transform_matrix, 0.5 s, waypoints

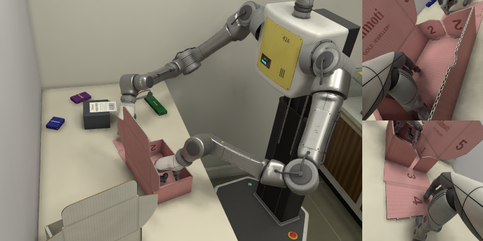R 649 -196 6, 7 11 -99, 50 86 13, 29, tips 15 20 122, 17 82 123, 7 47 80, -11 44 71. L 617 110 13, 1 1 -100, -83 56 0, 74, tips 9 10 133, 16 -113 134, 7 -47 80, -11 -43 71. Base. Camera 1066 1034 1037, -39 -72 -58, -90 43 7
right matrix: -0.865 0.496 0.071 0.649 0.501 0.859 0.106 -0.196 -0.008 0.127 -0.992 0.006; gripper: 0.029; thumb: 0.015 0.020 0.122; index: 0.017 0.082 0.123; middle: 0.007 0.047 0.080; ring: -0.011 0.044 0.071
left matrix: -0.560 -0.829 0.010 0.617 -0.829 0.560 0.011 0.110 -0.015 -0.003 -1.000 0.013; gripper: 0.074; thumb: 0.009 0.010 0.133; index: 0.016 -0.113 0.134; middle: 0.007 -0.047 0.080; ring: -0.011 -0.043 0.071
base: 0.000 0.000 0.000

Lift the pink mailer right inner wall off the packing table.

right matrix: -0.867 0.494 0.069 0.649 0.499 0.860 0.109 -0.182 -0.006 0.129 -0.992 0.005; gripper: 0.028; middle: 0.007 0.047 0.081
left matrix: -0.560 -0.829 0.002 0.616 -0.829 0.560 0.006 0.110 -0.007 0.002 -1.000 -0.001; gripper: 0.059; thumb: 0.011 -0.004 0.137; index: 0.018 -0.119 0.131; middle: 0.007 -0.047 0.079; ring: -0.011 -0.044 0.071
